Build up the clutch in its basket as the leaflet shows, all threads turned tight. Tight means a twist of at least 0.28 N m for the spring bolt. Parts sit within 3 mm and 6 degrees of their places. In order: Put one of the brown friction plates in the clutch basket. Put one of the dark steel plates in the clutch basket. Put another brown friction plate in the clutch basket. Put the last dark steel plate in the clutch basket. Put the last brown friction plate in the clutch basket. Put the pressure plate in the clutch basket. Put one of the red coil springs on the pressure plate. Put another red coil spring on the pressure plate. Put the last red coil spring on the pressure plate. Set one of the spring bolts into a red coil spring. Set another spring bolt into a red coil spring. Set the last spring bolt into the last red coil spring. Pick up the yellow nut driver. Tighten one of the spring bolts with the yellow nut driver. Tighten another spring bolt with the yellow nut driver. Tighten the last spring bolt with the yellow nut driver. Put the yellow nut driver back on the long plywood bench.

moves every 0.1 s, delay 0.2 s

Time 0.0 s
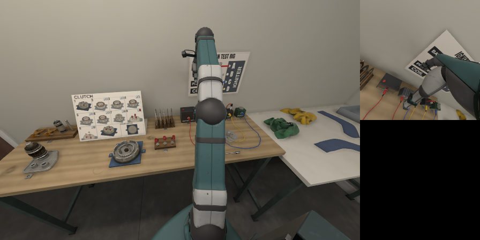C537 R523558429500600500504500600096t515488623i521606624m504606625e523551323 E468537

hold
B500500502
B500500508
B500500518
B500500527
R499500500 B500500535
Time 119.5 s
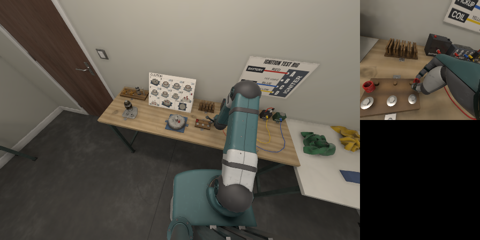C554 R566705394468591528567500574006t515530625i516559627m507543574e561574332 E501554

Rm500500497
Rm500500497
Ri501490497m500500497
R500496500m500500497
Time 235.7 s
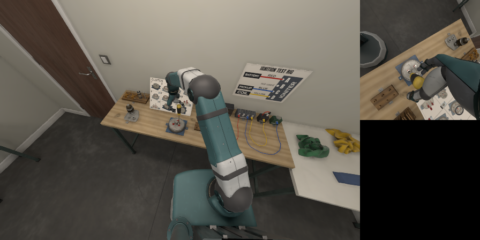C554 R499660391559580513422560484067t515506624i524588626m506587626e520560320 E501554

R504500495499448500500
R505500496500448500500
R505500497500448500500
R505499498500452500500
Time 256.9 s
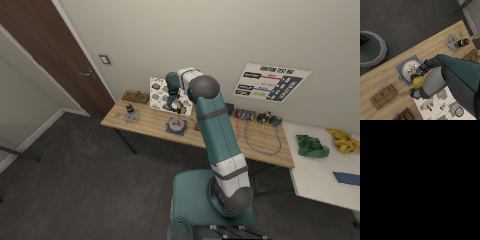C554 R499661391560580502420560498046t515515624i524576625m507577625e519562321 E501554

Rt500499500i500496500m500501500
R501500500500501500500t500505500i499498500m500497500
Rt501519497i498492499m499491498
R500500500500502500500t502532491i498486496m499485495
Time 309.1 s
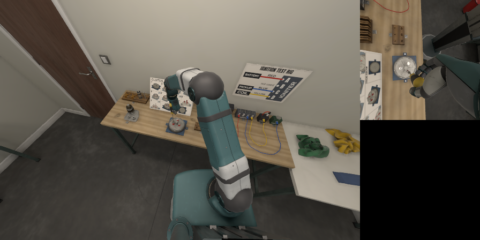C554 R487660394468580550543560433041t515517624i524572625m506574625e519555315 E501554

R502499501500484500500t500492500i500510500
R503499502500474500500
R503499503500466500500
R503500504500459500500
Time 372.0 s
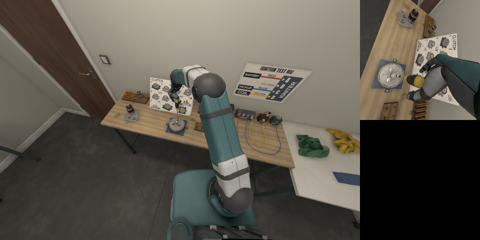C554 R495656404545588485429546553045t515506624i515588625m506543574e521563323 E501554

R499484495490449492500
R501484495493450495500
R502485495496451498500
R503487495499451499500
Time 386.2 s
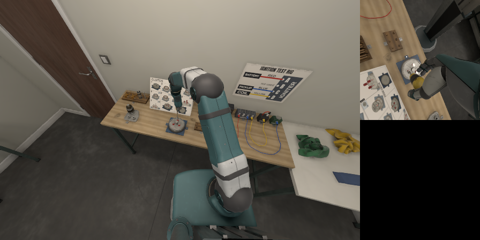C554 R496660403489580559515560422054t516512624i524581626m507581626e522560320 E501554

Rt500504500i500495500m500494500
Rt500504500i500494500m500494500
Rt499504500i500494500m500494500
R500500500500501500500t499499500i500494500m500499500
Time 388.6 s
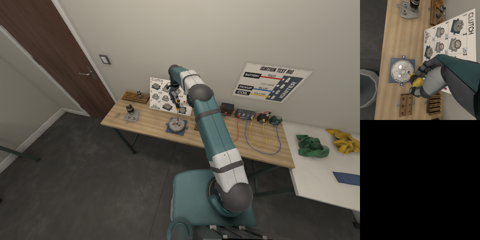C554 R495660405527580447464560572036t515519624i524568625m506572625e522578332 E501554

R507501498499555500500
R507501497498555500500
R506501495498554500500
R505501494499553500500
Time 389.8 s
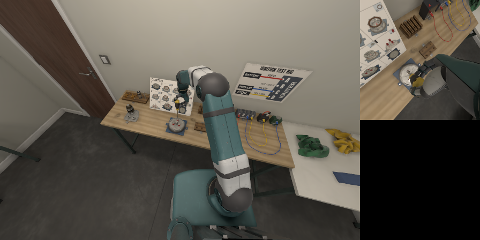C554 R497660404443580519576560474035t515520624i524568625m506572625e526560322 E501554

R496500497500538500500
R496501499501530500500t500514498
R497501500501521500500
R498500500501511500500
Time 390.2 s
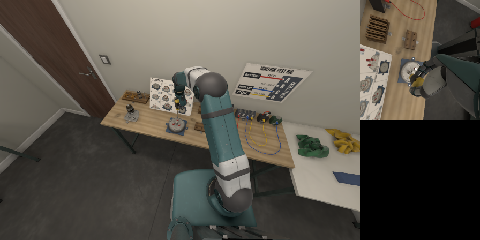C554 R497660403465580548547559435035t515520624i524568625m506572625e523559321 E501554

hold
hold
hold
Rt500507499i500497499m500494498
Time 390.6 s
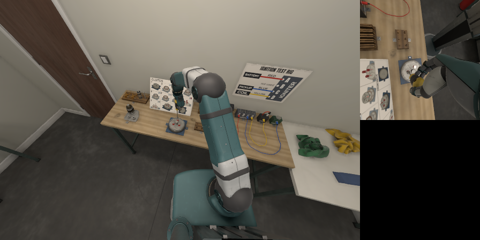C554 R496660403472580553537559429036t515520624i524568625m506572625e523559321 E501554

Rt500499500i500499500m500499500
R500501501t500498500i500502500m500502500
Rt500496500i500504500m500505500
R500500500500499500500t500491500i500514500m500512500
R500500500500498500500t501486500i500520500m500514500
R501500501500492500500t501492500i500514500
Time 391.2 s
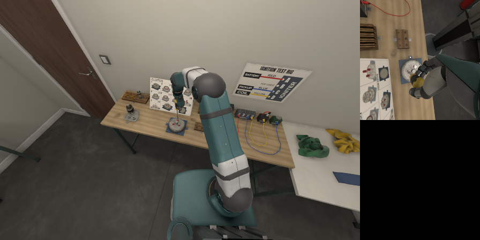C554 R496661403472580553538560429047t514514624i524574625m506578626e523559320 E501554

R502500501500484500500i500505500m500504500
R503499502500475500500
R503499503500466500500
R503499504500459500500
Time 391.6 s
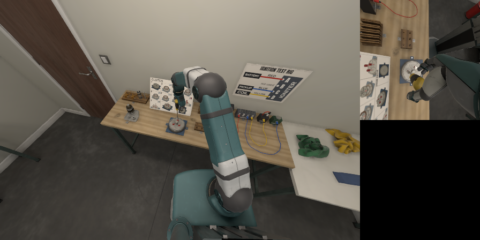C554 R497661404461580545553560440067t515506624i524588625m506587626e524559321 E501554

R503500504500454500500
R502500505501451500500
R501500506501450500500
R500500505500449500500
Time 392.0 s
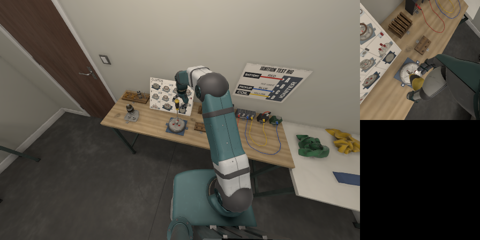C554 R497660404441580511579560485067t515506624i524587625m506587626e526561323 E501554

R499500505500449500500
R497500505500448500500
R496500505500448500500
R496500504500447500500
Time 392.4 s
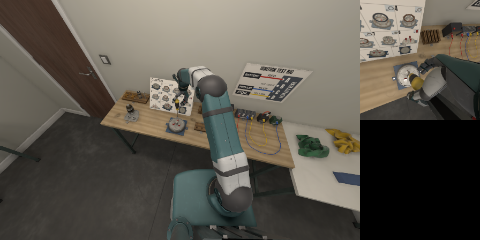C554 R497660405450580467567560543067t515506624i524587625m506587626e527567327 E501554

R495500503500447500500
R494500502500446500500
R494500500500445500500
R494500499500445500500
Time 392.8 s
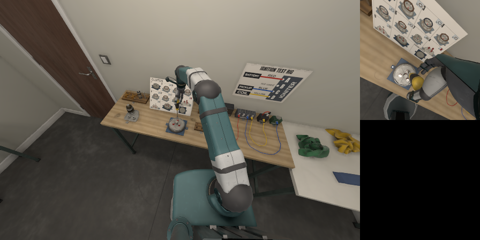C554 R496660405489580441515561578067t515506624i524587625m506587626e524575331 E501554

R495500498500445500500
R495500497500445500500
R495500496500444500500
R496500495500444500500
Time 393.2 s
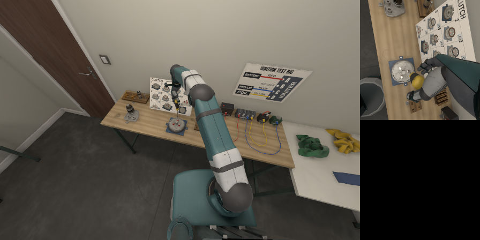C554 R496660405536580451453561564067t515506624i524587625m506587626e520579332 E501554

R498500494500445500500
R499499494500445500500
R500499494500445500500
R501499494500446500500
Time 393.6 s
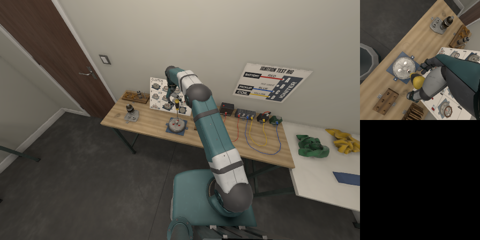C554 R495660404560580493421560509067t515506624i524587625m506587626e517575329 E501554

R503500494500447500500
R504500495500447500500
R504500496500447500500
R504500496499448500500
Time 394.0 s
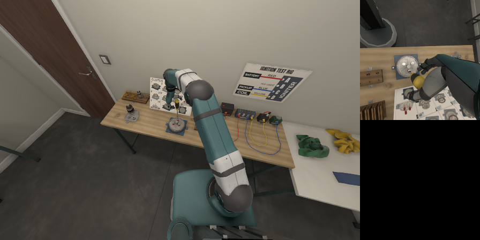C554 R496660404546580539439560449067t515506624i524587625m506587626e518567325 E501554

R505500497499450500500
R505500499500455500500
R505500500500461500500
R504499500500470500500
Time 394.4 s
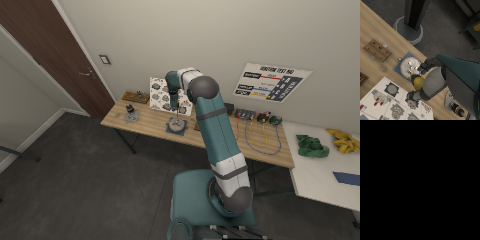C554 R496660403508580560489560421067t515506624i524587625m506587626e520562321 E501554

R502500500500478500500
R501500500500489500500
hold
R500500500500500500500
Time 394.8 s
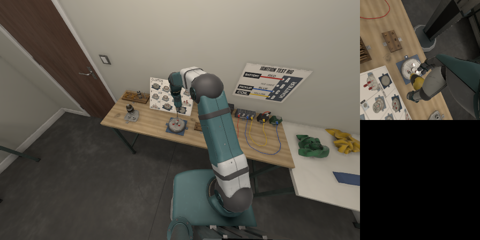C554 R496660403488580559516560422067t515506624i524587625m506587626e522560320 E501554

hold
Rt500507500i500495500m500495500
hold
Rt500506500i500495500m500495500
Rt500505500i500495500m500495500
R500500500500501500500i500495500m500495500
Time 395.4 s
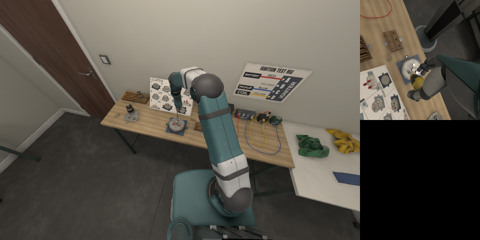C554 R496660403488580559516560422057t516512624i524583625m506583626e522560320 E501554

Rt500504500i500495500m500495500
Rt499504500i500495500m500494500
Ri500495500m500494500
R500499500500501500500t500503500i500495500m500494500
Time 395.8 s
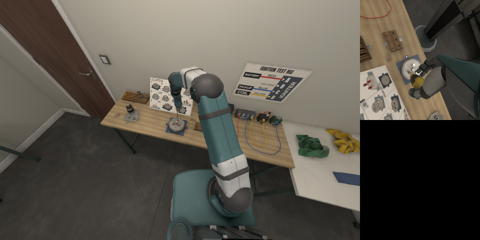C554 R496660403489580559515560422046t516516624i524577625m506577626e521560321 E501554

Rt500499500i500495500m500499499
R500500500500501500500i500495500m500500499
Ri500498500
R500500500500502500500t501507499i499498499m500496499
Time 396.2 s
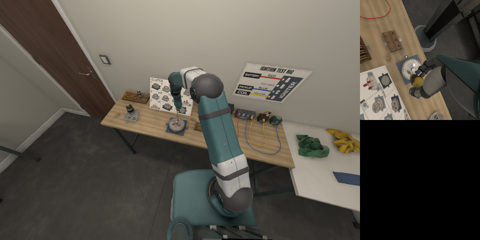C554 R496660403489580559514560421041t515517624i524571626m506574626e521560321 E501554

R499500500500508500500t501514498i499496498m500493498
R498500500500516500500t501517497i499493498m500491498
R497500501500526500500
R496501501501534500500m500490498
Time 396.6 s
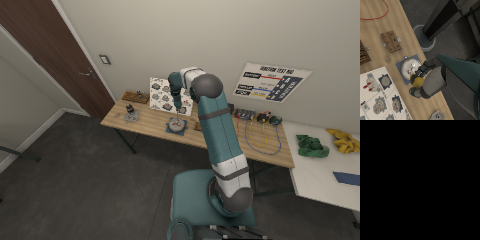C554 R496660403495580559507560420038t515519624i524570625m506574625e521561321 E501554

R496501502501542500500t501513498i499493499
R496501503501549500500m500490497
R496501505501552500500
R496501506501552500500
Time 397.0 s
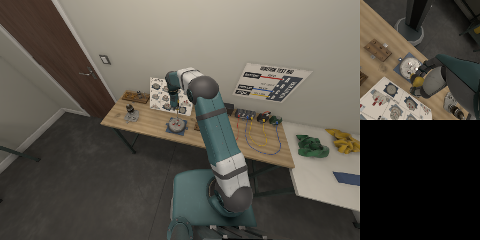C554 R496660403527580553465559428038t515520624i524570625m506574625e518565324 E501554

R497501506501553500500
R499501506501554500500
R501501507501554500500
R502501507501554500500
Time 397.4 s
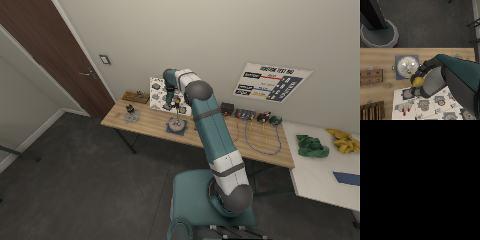C554 R495660404557580519425560474038t515519624i524570625m506574625e517573328 E501554

R503501506501555500500
R505501506500556500500
R506501505500556500500
R507501504500556500500
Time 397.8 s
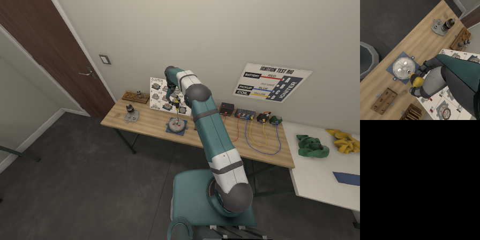C554 R495661405553580472429560537038t515519624i524570625m507574625e519578331 E501554

R507500502499555500500
R508500500499555500500
R508501500499555500500
R507501498499555500500
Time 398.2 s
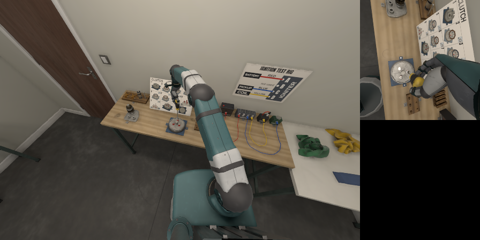C554 R496661405515580442479560578038t515519624i524570625m507574625e523576332 E501554

R506500497499554500500
R505500496499553500500
R504501496499553500500
R503500495499553500500
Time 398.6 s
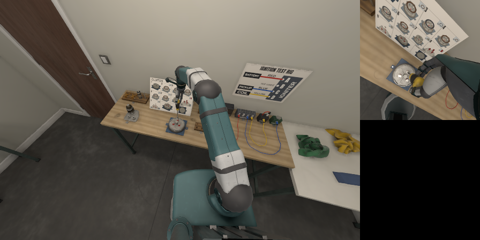C554 R497661405468580450542560568037t515520624i524570625m507574625e526569329 E501554

R502500494499552500500
R501500494499551500500
R500500494499550500500
R499500494499550500500
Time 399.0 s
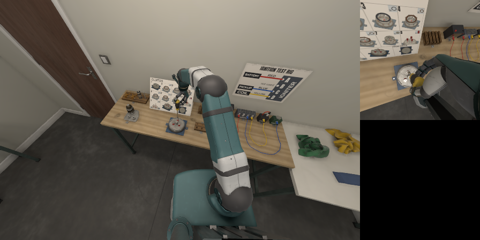C554 R497661404441580487578560519037t515520624i524570625m506574625e527563324 E501554

R498500495500550500500
R497500496500548500500
R496500497500544500500
R496501498500538500500
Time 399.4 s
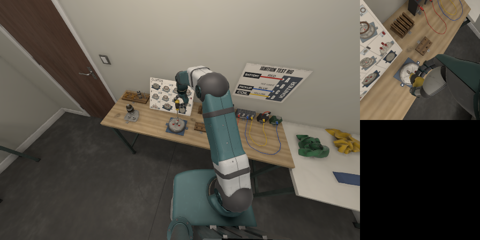C554 R497661404448580529570560461037t515520624i524570625m506574625e525559321 E501554

R497501499500529500500
R498500499501521500500
R499500500501511500500
R500500501501504500500
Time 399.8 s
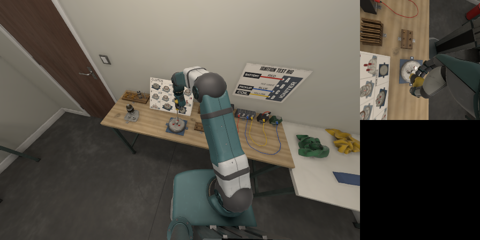C554 R497661403469580551542559431037t515520624i524570625m506574625e523559321 E501554

hold
hold
Rt501510498i500495499m500492498
Rt500503500i500498500m500497500
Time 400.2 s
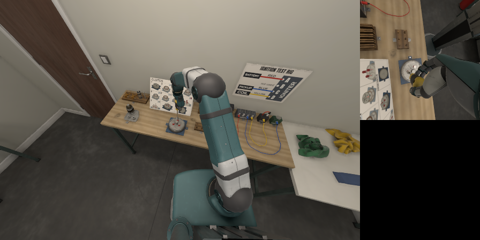C554 R497661403472580553537559429037t515520624i524570625m506574625e523560321 E501554

R500500500501499500500t500499500i500501500m500501500
Rt500497500i499503500m500503500
R500501500t500495500i500505500m500506500
R500501501500498500500t500486500i500518500m500512500
R501500501500492500500t500489500i500516500
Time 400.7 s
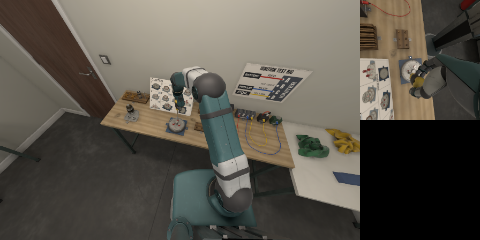C554 R497661403472580553538560429044t515516624i524573625m507577625e523559320 E501554

R502499501500484500500t500494500i500509500
R503499501500475500500
R503500502500466500500
R503500504500459500500
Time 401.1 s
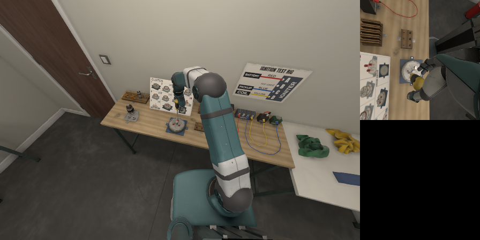C554 R497661403461580545553560440066t515506624i524588626m507587625e524559321 E501554

R503500505500454500500
R502499505500451500500
R500499505501450500500
R500500506501449500500
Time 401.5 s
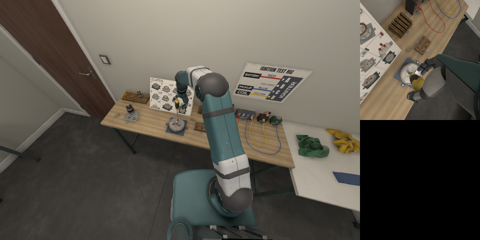C554 R497660404441580511579560485066t515506624i524588626m507587625e526561323 E501554

R499500506500449500500
R497500505500449500500
R496500504500448500500
R496500504500447500500
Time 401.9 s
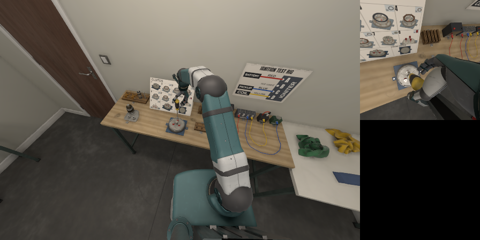C554 R497661405450580467567560543066t515506624i524588626m507587625e526567327 E501554

R495500503500446500500
R494500502500446500500
R494500500500446500500
R494500499500445500500
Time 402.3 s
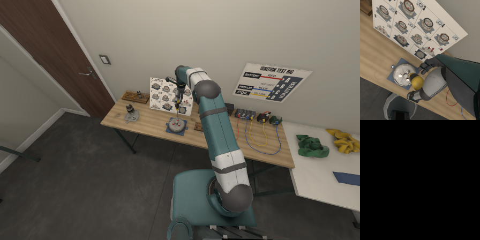C554 R496660405488580441516561578066t515506624i524588626m507587625e524575331 E501554

R495500498500444500500
R495501497500444500500
R495500496500445500500
R496500495500445500500
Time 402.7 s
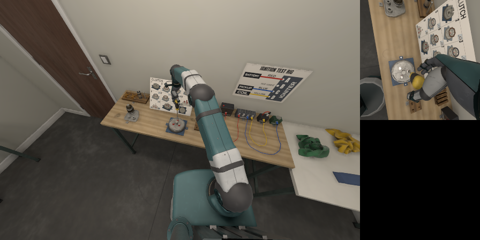C554 R496661405536580451453561564066t515506624i524588626m507587625e520579332 E501554

R498499494500445500500
R499499494500445500500
R500500494500445500500
R501500494500446500500
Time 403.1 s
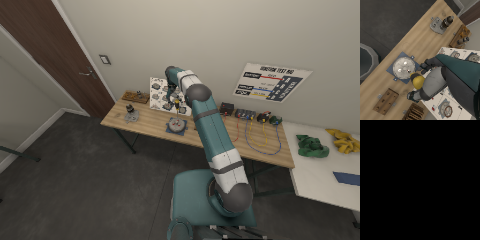C554 R495661404560580493421560509066t515506624i524588626m507587625e517575329 E501554

R503500494500446500500
R504500495500447500500
R504499496500448500500
R504499497499448500500
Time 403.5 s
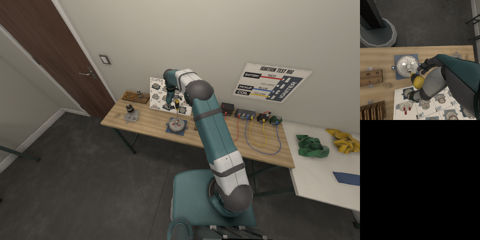C554 R496661404546580539439560449066t515506624i524588626m507587625e518567325 E501554

R505500498499449500500
R505500498500455500500
R505500499500461500500
R504500500500470500500
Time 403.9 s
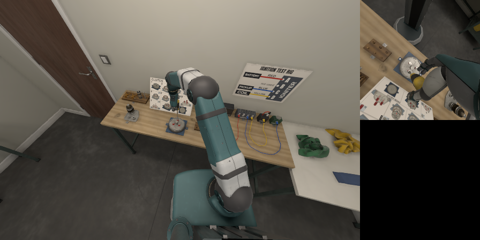C554 R496661403508580560489560421066t515506624i524588626m507587625e520562321 E501554

R502500500500479500500
R501500500500489500500
hold
R500500500
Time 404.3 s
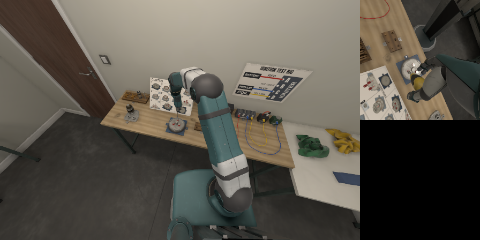C554 R496661403488580559515560422066t515506624i524588626m507587625e522560320 E501554

R500500500500500500500
hold
R500499500t501507500i500496500m500495500
hold
Rt500506500i500496500m500495500
R500500500500501500500t500505500i500496500m500495500
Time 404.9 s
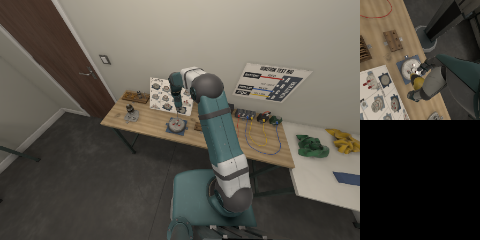C554 R496660403488580559516560422058t515511624i524585626m506583625e522560321 E501554

Ri500495500m500495500
Rt500504500i500495500m500495500
R500500500500501500500t500503500i500495500m500495500
Rt500504500i500495500m500495500
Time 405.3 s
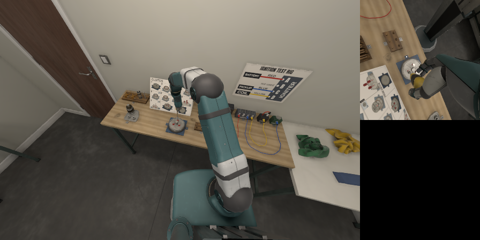C554 R496660403489580559515560422048t515516624i524579626m506577625e521560320 E501554

Rt500499500i500494500m500500501
Ri500494500m500501500
R500500500500501500500i500494500
Ri500494500
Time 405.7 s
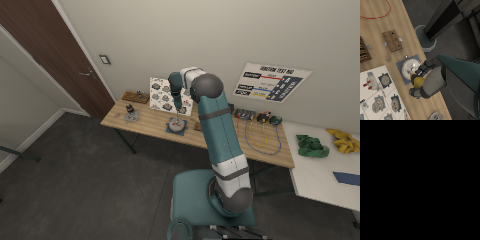C554 R496660403489580559515560421044t515516624i524572626m506576626e521560321 E501554

R500500500500502500500t500508499i499496499m500496499
R499500500500508500500t501522496i498491497m500489497
R498501500500516500500t503534491i498485495m499484495
R497501501500526500500t503534490i498484495m499483494
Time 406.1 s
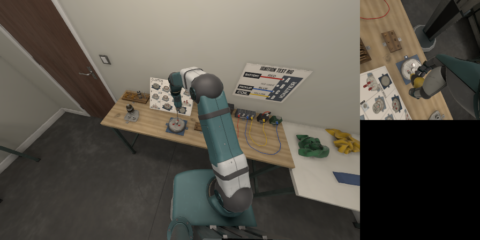C554 R496661403493580559510560420039t515518624i524569625m507575625e521560321 E501554

R496501502501535500500i498483495m499479493
R495501503502543500500t502525492m500477492
R495501504502548500500
R496501505501551500500i498487496
